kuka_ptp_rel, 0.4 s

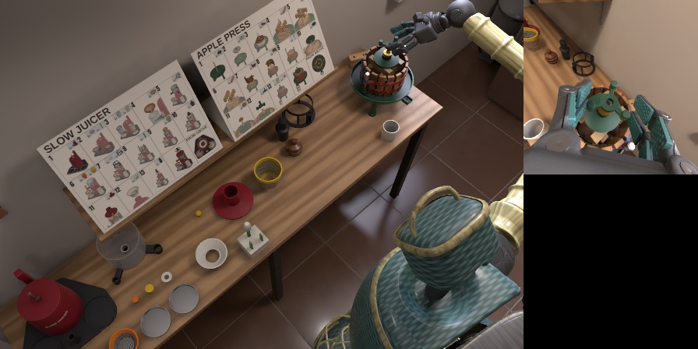R joints 110 77 81 89 -58 -60 -38, 808 -546 1062, 54 52 -66, 70 -72 0, 70. Torso joints 527. Base. Camera -47 446 2323, 45 -22 -87, -52 -85 -5

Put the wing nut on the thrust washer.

PTP_REL {A1 -0.09, A2 -0.01, A3 -0.10, A4 0.11, A5 -0.04, A6 0.21, A7 0.01}
GRIP(55.0)
